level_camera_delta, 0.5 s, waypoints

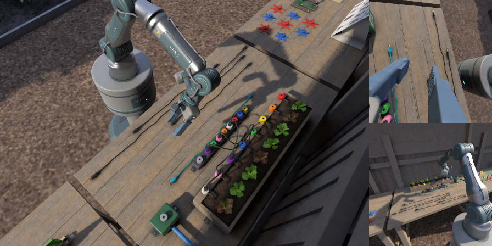R -60 789 477, -50 86 -8, -37 -13 92, 48. Base. Camera 987, -1 86 51, 100 1 0

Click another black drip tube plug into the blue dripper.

R502590562470458546500
